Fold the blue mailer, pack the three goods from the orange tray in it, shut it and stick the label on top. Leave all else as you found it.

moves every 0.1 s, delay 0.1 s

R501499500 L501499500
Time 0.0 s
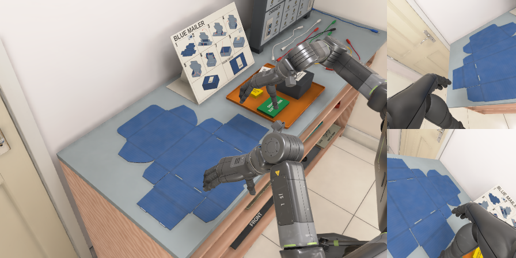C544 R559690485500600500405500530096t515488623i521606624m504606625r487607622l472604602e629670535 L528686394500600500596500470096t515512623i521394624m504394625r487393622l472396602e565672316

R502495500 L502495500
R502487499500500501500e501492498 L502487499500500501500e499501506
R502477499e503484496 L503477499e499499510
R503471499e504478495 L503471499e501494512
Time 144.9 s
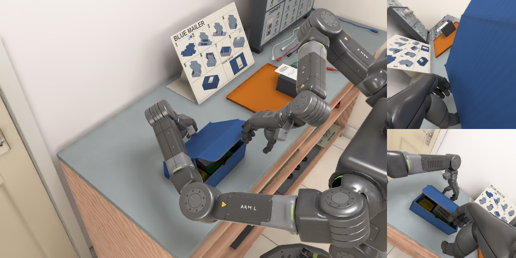C544 R551682425495600504422494563046t515516624i521577625m504577625r488577622l473579609e593618482 L496718465500600500443500418046t515484625i521423625m504423625r487423622l473421609e510685379

hold
hold
R501499501
hold
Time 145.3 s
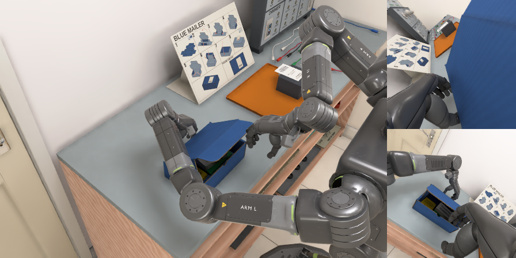C544 R552683424494600504423493563046t515516624i521577625m504577625r488577622l473579609e593617481 L496718465501600500443500418046t515484625i521423625m504423625r487423622l473421609e510685379

hold
hold
R502498500 L502498500
L502498500
hold
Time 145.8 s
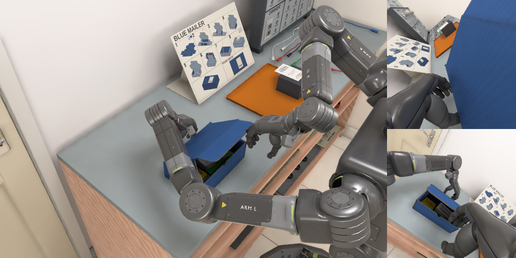C544 R552682424494600504422493563046t515516624i521577625m504577625r488577622l473579609e593617480 L496718465500600500443500418046t515484625i521423625m504423625r487423622l473421609e510685379

R502499500
hold
Rt500501500i500499500m500498500r500498500l500499500 Lt500501499i500499500m500498500r500498500l500498500
R496504502499500499500t500505500i500495500m500495500r500495500l500496500 L500499499t500507499i500492500m500493500r500493500l500494500
R489509504498501497500 L499499497t500507500i500491500r500493500
R486508507497501496500l500497500 L499499497i500491500
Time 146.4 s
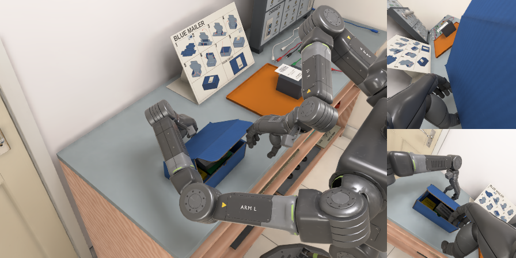C544 R551683424496600503423495563040t515519624i521574625m505574625r488574622l473577609e593619481 L496718465500600500443500418054t515487624i521418625m504419625r487418622l473417609e510685378

R488504508497500497500t500505500i500498500 L501499498i500498500l500498500
R495510506498500498500t500499500i500499500 Li500501500l500498500
R501522502t500502500i500498500m499499500
R503530499501500501500t500499500i500501500 Lt501500500i500502500
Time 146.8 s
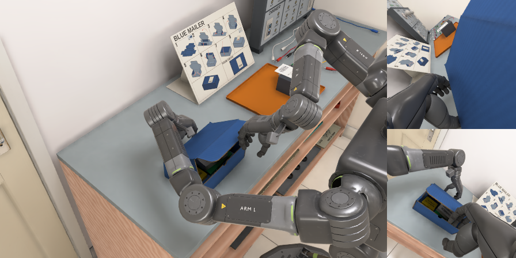C544 R547688427500600500423500564034t515522624i521571625m505571625r488572621l473575609e591623483 L496718464500600500443500418061t514491624i521414625m504416625r487415622l472414609e510685378

R501532500503500503500i500501500m500503500
R498532503503500504500m500506501e488522497 Li501502500
R495530505503500504500m500508502e488533504
R492526508m500510502e492533507 Lt503500500e500500500
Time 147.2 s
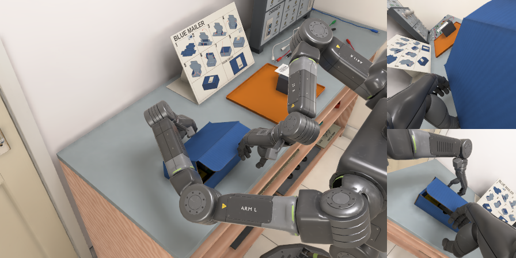C544 R547701427496600503423495563032t515522624i521572625m504566624r488572621l473575609e586632482 L496718464500600500443500418060t513491624i520415625m504416625r487415622l472413609e510685378

R490521511m500510502
R487514513m500510502e502518512
R486510513498500499500e504518513 Li502501501
R489507510495500494500e506514514
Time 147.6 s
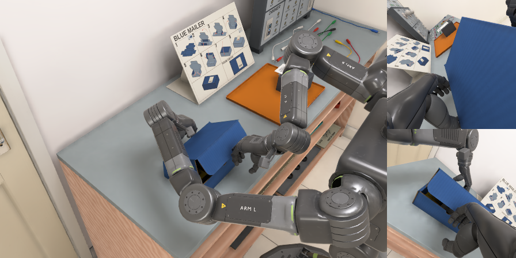C544 R542709431495600504423494563036t515521624i521572625m504573626r488572621l473575609e586641486 L496718464500600500443500418060t514491624i520416625m504416625r487415622l472413609e510685378

R495506505491500489500e508510515 Lt503499500
R499506502488500486500e508511514 Lt502499500
R500504502487500485500m500502500 Li501501500
R501503501487500485500m500501500
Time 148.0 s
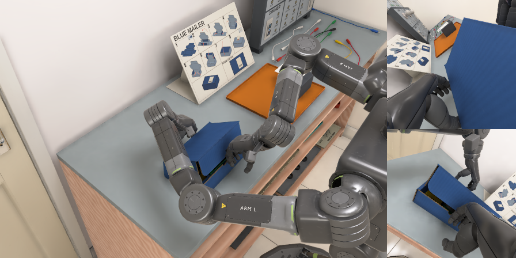C544 R540712432511599492423514563037t515521624i521572625m504575626r488572621l473575609e589645491 L496718464500600500443500418060t515491624i521416626m504416625r487415622l472413609e510685378

R502502499487500486500 Li501501499
R504501498490500489500m500500499
R505501497494500493500
R509501494500500500500m500500499 Lt501499500
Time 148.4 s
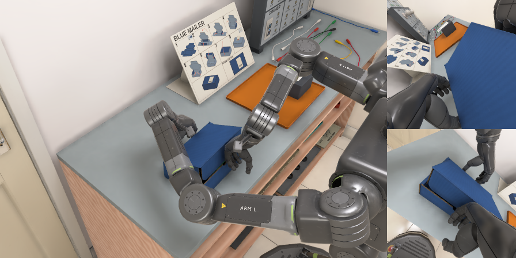C544 R541713431527594478427535559037t515521624i521572625m504574626r488572621l473575609e590649493 L496718464500600500443500418060t516491624i521416625m504416625r487415622l472413609e510685378

R512501491505500507500
R509484493509500511500m500499500
R502463498511500513500m500498500e499468491 Lt499500500
R496449504512500515500e503459491
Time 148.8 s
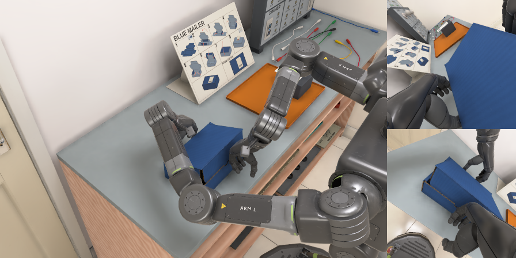C544 R544710429519597485425524562036t515521624i521572625m504573625r488572621l473575609e589643490 L496718464501600500443500418059t516490624i522416625m504416625r487415622l472413609e510685378

R493449507512500515500e505461490 Li500500501
R483459515509500511500
R472474524505500505500
R471494526502500502500 Li499500500
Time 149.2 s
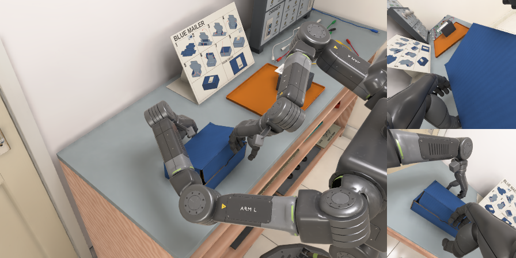C544 R538692433501600499423501563036t515521624i521572625m504572625r488572621l473575609e592632489 L496718464500600500443500418059t515490624i522416626m504416625r487415622l472413609e510685378

R478513520
R489531511
R498542503e493523501
R504540498e493518498
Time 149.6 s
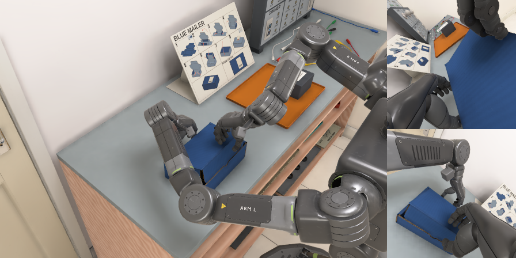C544 R529699441500600500422500563035t515521624i521572625m504572625r488572621l473575609e590639491 L496718464500600500443500418059t515490624i521416626m504416625r487415622l472413609e510685378

R505531497e494517498 L501497499
R504519498e496511498 L491485497
R503512498 L479471493
R502505499 L474460485
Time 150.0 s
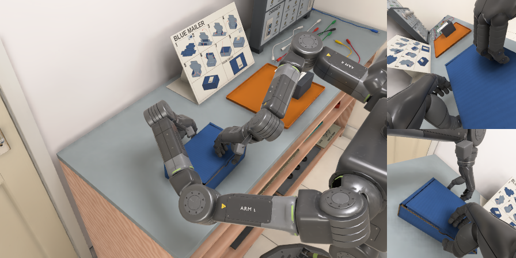C544 R531711440500600500423500563036t515521624i521572625m504572625r488572621l473575609e589643490 L493715463500600500443500418060t515490624i521416626m504416625r487415622l472413609e509681378

R502500500 L478461476
R501483500 L487469468501495500500
R502465501 L496478463501488500500
R508467516499498497500 L505488462502484500500
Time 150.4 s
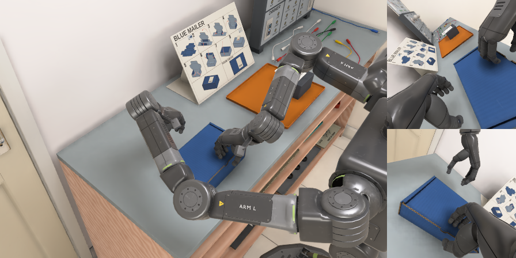C544 R531708440500600500422500563036t515521624i521572625m504572625r488572621l473575609e590640491 L485701453500600501447501415060t515490624i521416626m504416625r487415622l472413609e505678368

R517483537498494494500 L510493465502483500500
R523495551497492492500e543498540 L514498469502483499500
R524498554497491492500e546500538 L514499470502482499500e503508450
R523498553497491492500e546501532 L514499468502482499500
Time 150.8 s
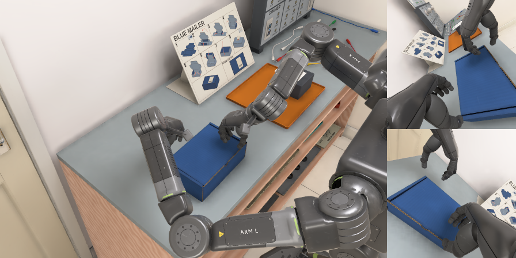C544 R537701455508600498418508556036t515521624i521572625m504572625r488572621l473575609e606638505 L489699439500600504469504405060t515490624i521416626m504416625r487415622l472413609e505683347

R523498551498491492500 L513498466503482499500
R523497551498492492500 L514499467503482499500
R523498551498492492500 L513499468502482499500
R523498553497491491500 L514499468502482499500
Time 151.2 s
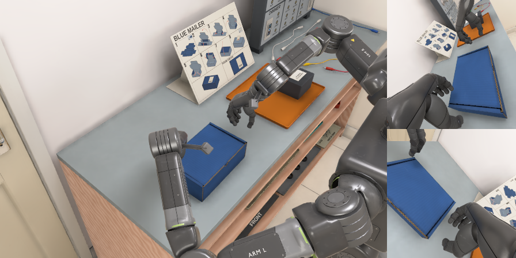C544 R547700476520598496413520546036t515521624i521572625m504572625r488572621l473575609e624641516 L494698425499600509495508400060t515490624i521416626m504416625r487415622l472413609e510683326

R523498552497491491500e534504511 L513499469502483499500
R523498552498491492500e533504509 L509499478501488499500
R523498552498491492500e529505507
R523499552498491492500e523506505 L501499500
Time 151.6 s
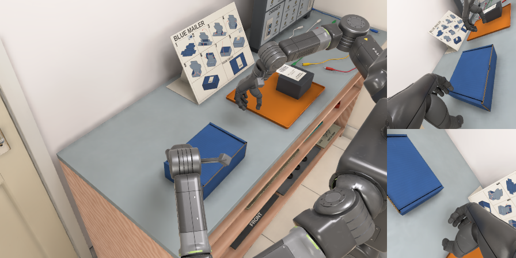C544 R556700497532595496411532533036t515521624i521572625m504572625r488572621l473575609e638643520 L498698415498599511515511402060t515490624i521416626m504416625r487415622l472413609e514679314

R522499552498491491500e517503503 L501500501500500500500
R522498551498491492500
R523497550498491492500
R524498550498491492500
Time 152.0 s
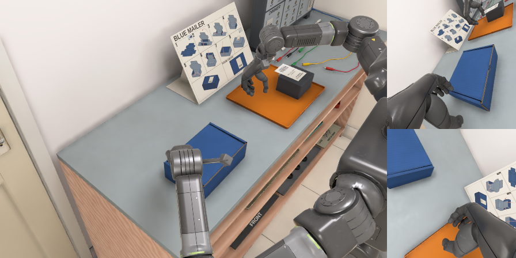C544 R565699519544590497412543521036t515521624i521572625m504572625r488572621l473575609e644645521 L498698415498599511515511402060t515490624i521416626m504416625r487415622l472413609e514679314

R523498551498491492500
R523499551498491491500
R523499551498491491500e491499499
R522498550498491492500
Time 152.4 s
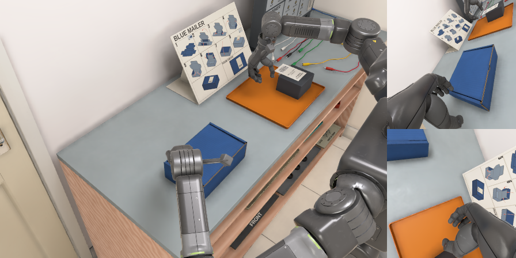C544 R575699541555584499417555509036t515521624i521572625m504572625r488572621l473575609e643646521 L498698415498599511515511402060t515490624i521416626m504416625r487415622l472413609e514679314

R522497550499491492500
R523500549498491492500
R522505548498491492500
R516521535499493494500
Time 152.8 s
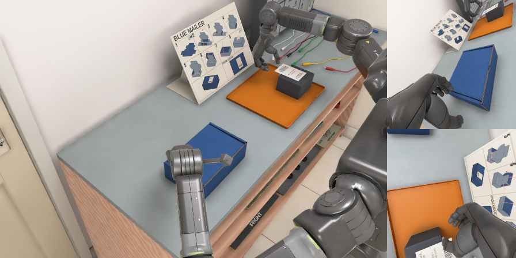C544 R585699562563577504423564497036t515521624i521572625m504572625r488572621l473575609e634648520 L498698415498599511515511402060t515490624i521416626m504416625r487415622l472413609e514679314

R509539518
R504534505
R502515501
hold
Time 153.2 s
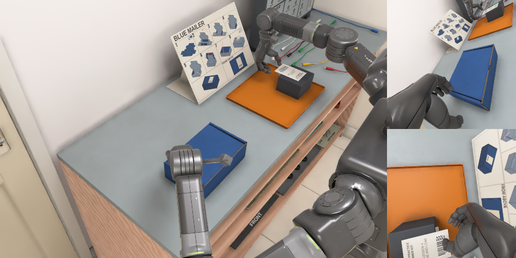C544 R588711569566574506426567493036t515521624i521572625m504572625r488572621l473575609e630654520 L498698415498599510515511402060t515490624i521416626m504416625r487415622l472413609e514679314

hold
hold
hold
hold
R499499500 L500500500
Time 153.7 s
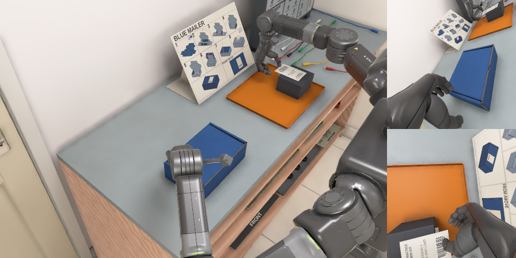C544 R588711569566575507426567493036t515521624i521572625m504572625r488572621l473575609e630654520 L498698415498599511515511402060t515490624i521416626m504416625r487415622l472413609e514679314

hold
hold
hold
R503503500i500499500m500499500r500499500l500499500
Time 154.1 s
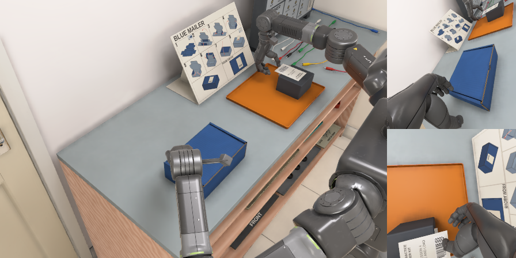C544 R587711569566575507426567493036t515521624i521572625m504572625r488572621l473575609e629654519 L498699415498599511515511402060t515490624i521416626m504416625r487415622l472413609e514679314

R507506501i500500501m500501500r500497500l500496500e503500501
R512505502t500509499i500496500m500498500e509498502
R516501501t500501500i500498500l500499500
R516500501t500503500i500496499m500499500r500499500l500499500
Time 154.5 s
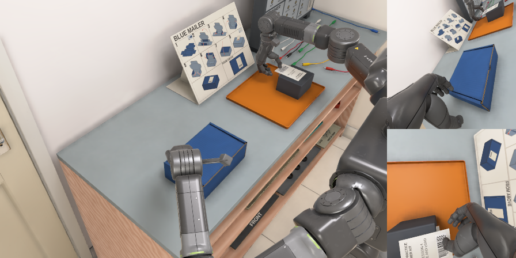C544 R591713570566574507426567493029t515526624i521569625m504570625r488569621l473571609e633654520 L498699415498599511515511402060t515490624i521416626m504416625r487415622l472413609e514679314

R513498500500500500500t501514497i500490498m500496499
R507498500t500501500i500498500m500499500
Rt501509498i500495499m500496500
Rt499492502i500505501m500500501
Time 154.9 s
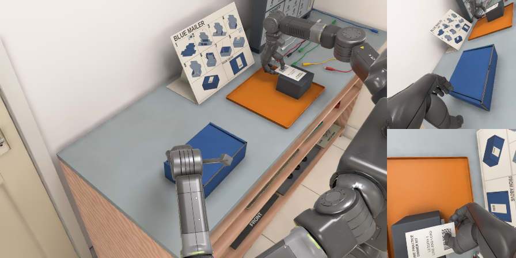C544 R595713570566575507426567493020t516531623i521564625m504568625r488569621l473571609e637654521 L498699415498599511515511402060t515490624i521416626m504416625r487415622l472413609e514679314

hold
hold
R501499499t500503500i500496500m500495500r500495500l500495500
Rt500505500
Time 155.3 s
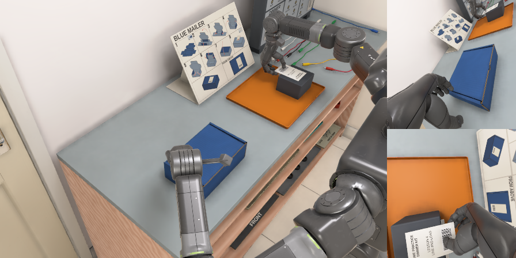C544 R594713570566574507426567493025t515526624i521567625m504567625r488568621l473570609e637654521 L498699415498599511515511402060t515490624i521416626m504416625r487415622l472413609e514679314

Rt500505500i500495500m500495500r500495500l500495500 L501499499
Rt500504500i500496500m500495500r500495500l500494500
Rt500504500i500496500m500495500r500495500
Rt500504500i500495500m500495500r500495500l500494500
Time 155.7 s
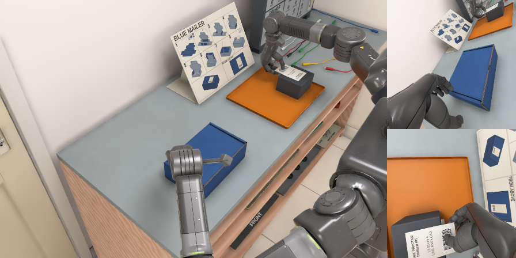C544 R595713570566574507426567493012t515533624i521560625m504560625r488561622l473562609e637654521 L498699415498599511515511402060t515490624i521416626m504416625r487415622l472413609e514679314

Rt500504500i500495500m500495500r500495500l500494500
Rt500504500i500495500m500495500r500495500l500494500
Rt500504500i500495500m500495500r500495500l500494500
Rt500504500i500495500m500495500r500495500
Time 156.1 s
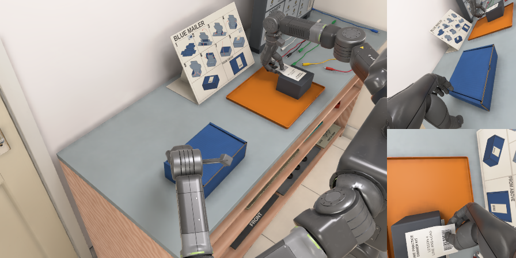C544 R595713570566574506426567493003t515536624i521555626m504554626r488555622l473556610e637654521 L498699415498599511515511402060t515490624i521416626m504416625r487415622l472413609e514679314

Rt500503499i500499499m500499499r500495500l500496500
Rt501507497i500498498m500499498
Rt501512496i500497498m500498498
Rt501511496m500497498
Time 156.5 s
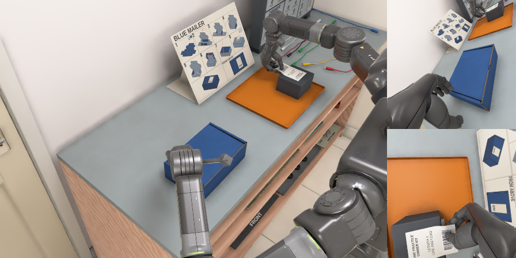C544 R595713570567574506426567493000t515538624i521552624m504554625r487550622l473551610e637654521 L498699415498599511515511402060t515490624i521416626m504416625r487415622l472413609e514679314

R500496499t501508497r500498500
R501491499t501506498i500499500
R503482500m500497499
R506471500i499496498
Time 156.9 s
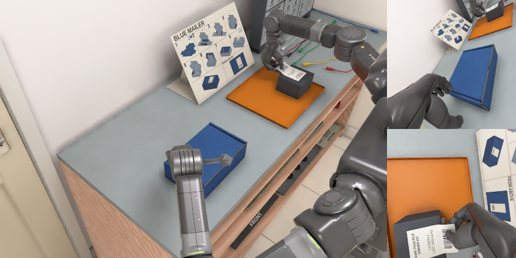C544 R595711570567574507426567493000t516541623i522556626m504553625r487548622l473551610e638653521 L498699415498599510515511402060t515490624i521416626m504416625r487415622l472413609e514679314

R510461500t500506498
R514457500t500507498i500497499
R513453500
R506450500t501507497i500496499m501497498
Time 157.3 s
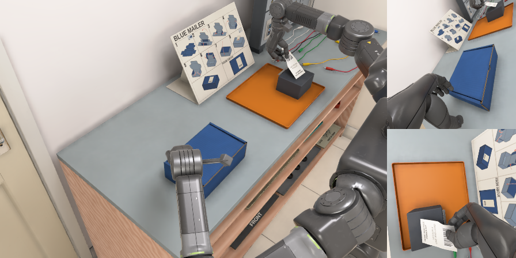C544 R599696571566575507426567493000t515542623i521554625m504553625r487548622l473551610e641648521 L498699415498599511515511402060t515490624i521416626m504416625r487415622l472413609e514679314

R500459499t501507497l500499500
R498478498
Rm500497499
hold
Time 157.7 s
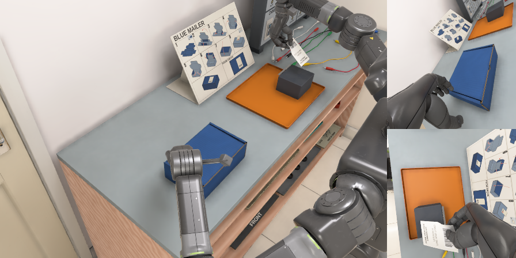C544 R599683571566575507426567493000t516542623i521554625m504552624r487548622l473550610e639642520 L498699415498599511515511402060t515490624i521416626m504416625r487415622l472413609e514679314

hold
hold
R488499482e503496499 L506499502500499500500e499500500
R474500465500501500500e504495499 L511499504501498500500e499502502
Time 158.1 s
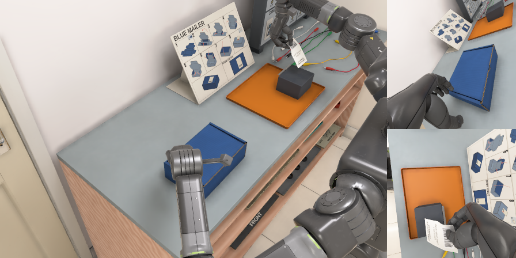C544 R598683569566574506426567493000t516542623i521554625m504552625r487548622l473550610e640641520 L499699416498599510516511402060t515490624i521416626m504416625r487415622l472413609e514679314

R467500455e501496499 L514500506501497500500
R468501454500501500500e497499499 L514500505501497500500
R469501455e493497498 L515500506501497500500
R468501455500501500500 L515500506501497501500
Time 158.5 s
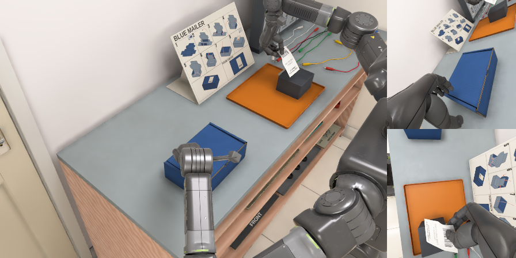C544 R585684550567574506426567494000t516542623i521554625m504552625r487548622l473550610e639640519 L505699418498599512520512403060t515490624i521416626m504416625r487415622l472413609e514680315

R468500457 L514499506501497501500
R468501456499502501500 L514500506501497500500
R469501456 L514500506501497500500
R469500456e476497493 L514500506501497500500
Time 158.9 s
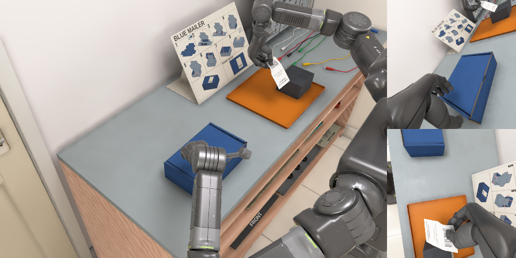C544 R571685532567575504426567495000t516542623i521554625m504552625r487548622l473550610e632639518 L510699421497599513524513404060t515490624i521416626m504416625r487415622l472413609e513682318

R469500456500501500500e473496491 L514500506501497501500
R469500457e472496489 L514500506501497501500
R469501457500501500500e471498488 L514500506501497500500
R469500457500501500500e469497486 L514499506501497500500
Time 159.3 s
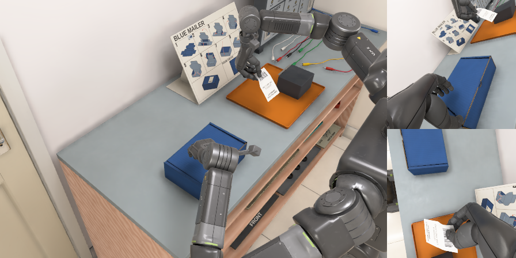C544 R558685514567574504426567496000t516542623i521554625m504552625r487548622l473550610e620638513 L515700424495599514528515405060t515490624i521416626m504416625r487415622l472413609e512684322

R469501456e468498484 L514499507501497500500
R469501456500501501500e468499482 L515500506501497501500
R469501456e468500480 L515500506501497501500
R469500457500502500500e466500476 L515499506502497501500
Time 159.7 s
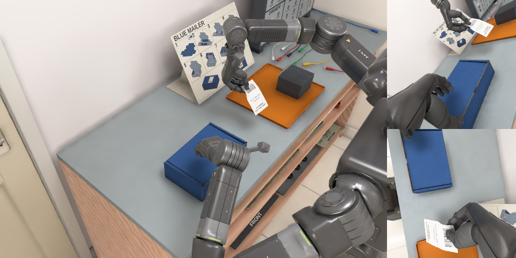C544 R545686496567574503426567497000t516542623i521554625m504552625r487548622l473550610e607637506 L521700426494599515532516407060t515490624i521416626m504416625r487415622l472413609e511687327

R469501457e466501473 L514500507501497500500
R469501456e467500470 L514500507501497500500
R469503456 L514500507501497500500
R469504458500500501500i500497499m500496498 L515500506501497501500
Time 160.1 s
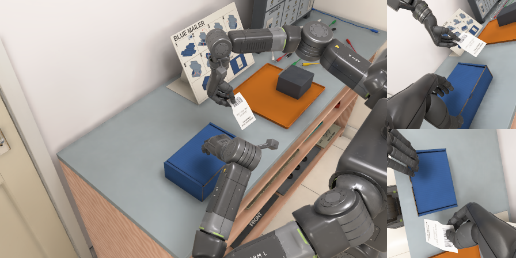C544 R531687478567574502426567498000t516542623i521554625m504552625r487548622l473550610e593637493 L526700429493598517537518409060t515490624i521416626m504416625r487415622l472413609e510690333

R468507458499499502500 L515499507501497501500
R469509459500497503500 L515499507501497500500
R468512459500496503500 L515500507501497500500
R470513462500495503500 L515500507501497500500
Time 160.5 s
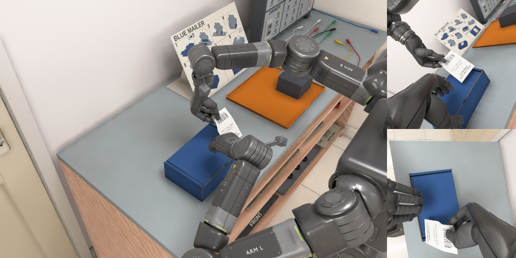C544 R518691461565576504424565495000t516542623i522554625m504552624r487548622l473550610e580642477 L531701432492598518540520411060t515490624i521416626m504416625r487415622l472413609e510693340

R480518477500495502500 L515500507501497501500
R490523494500495501500 L514500507
R494525505500496501500 L510504512500499501500
R494523507500495502500 L503508515500499500500
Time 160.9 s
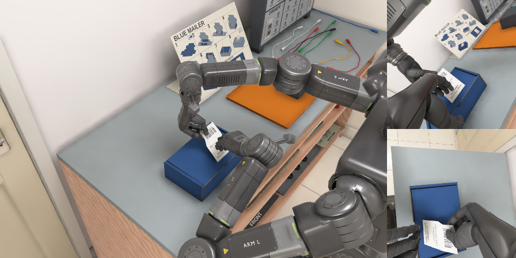C544 R511700455564577509424564490000t516542623i522554625m504552624r487548622l473550610e575649467 L536702436491598519543521412060t515490624i521416626m504416625r487415622l472413609e510696348

R495519506500496503500 L495512514
R496516504499497503500 L490515511
R499509502 L493519507
L498520503
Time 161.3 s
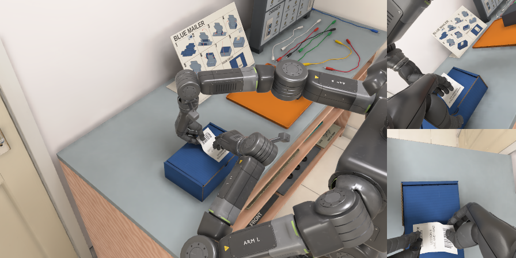C544 R508707457561579511423562486000t516542623i522554625m504552624r487548622l473550610e574653466 L533708440491598518544521412060t515490624i521416626m504416625r487415622l472413609e512699348

R502499500t500508497 L501518500
L501513499
L501508500
L501504500e501499496
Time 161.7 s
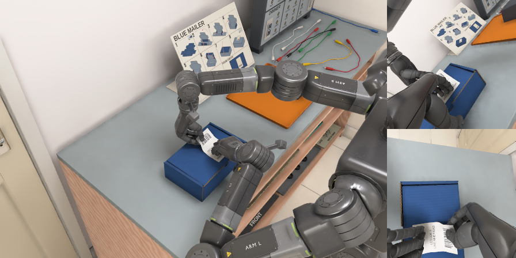C544 R509707457561579511423562486000t516542623i522554625m504552624r487548622l473550610e575653466 L533714440490598519543521412060t515490624i521416626m504416625r487415622l472413609e514702345

L502504500e500498497
hold
hold
L501503500
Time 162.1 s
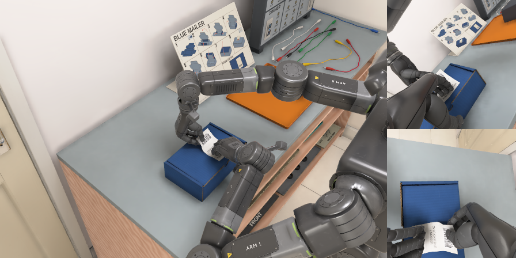C544 R509707457561579511423562486000t516542623i522554625m504552624r487548622l473550610e575653466 L533714440490597520543522413060t515490624i521416626m504416624r487415622l472413609e514701344

Li501500499m501499501
Lm501499502
hold
R502498501
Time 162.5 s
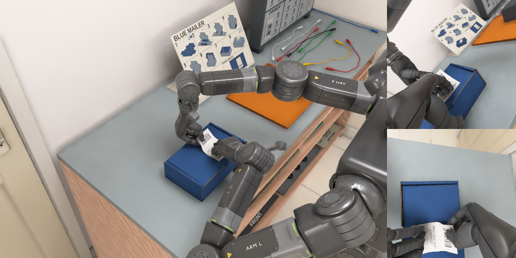C544 R509707457561579511423562486000t516542623i522554625m504552624r487548622l473550610e574653466 L533714440490597520543522413059t515490624i522416625m504416625r487415622l472413609e514701344

Li500500501
hold
Rt499504499i499498500m500497499
hold
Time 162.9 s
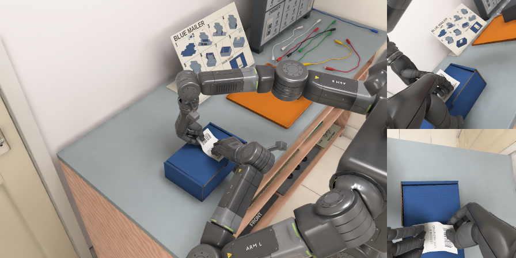C544 R509707457561579511423562486000t516542623i522554625m504552624r487548622l473550610e575652466 L533714440490597520543523413060t515490624i522415626m504416625r487415622l472413609e514701344

Lm500498502
R503499502500500504500t500502499i500499499m500498499
R507499503499500509500t500501500i501500500m500501500
R510498503498501514500t500499500i501501500r500501500l500501500
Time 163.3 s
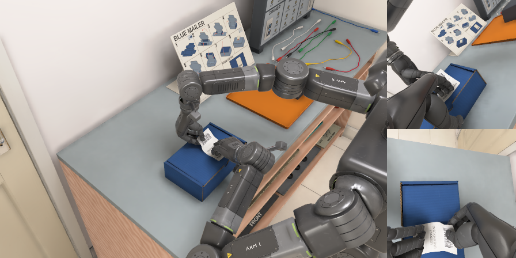C544 R509707457556582510419557486000t516541623i521555626m504552625r487548622l473550610e578651474 L533714440490597520543523413060t515490624i522416626m504416625r487415622l472413609e514701344

R511500503497502516500t500498500i500502500m500502500r500502500l500502500
R510501502497501517500t500497500i500503500m500502500r500503500l500503500
R509503503497501517500t500497500i500504500m500503500r500504500l500504500
R509504502497501517500t500490501i500512500m500509500r500513500l499512500
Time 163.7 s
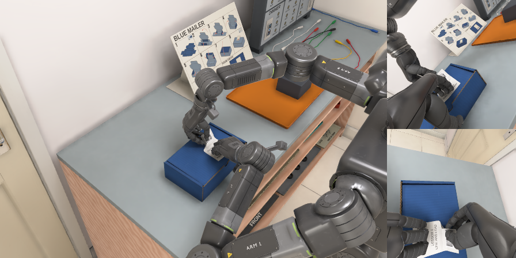C544 R512708458535593506408536485002t515539623i521556625m503556625r488551622l473553610e589650492 L533714440490597520543523413060t515490624i522416626m504416626r487415622l472413609e514701344

R509504503497501517500t500484501i500519500m500518500r500518501l499518500
R509504503497501517500t500480501i500524499m501523499r500519500l500520500
R508505503497501517500t500483500i499524498m501518499r500517500l500518500
R507504502497501517500t500490500i498518498m501508500l500512499
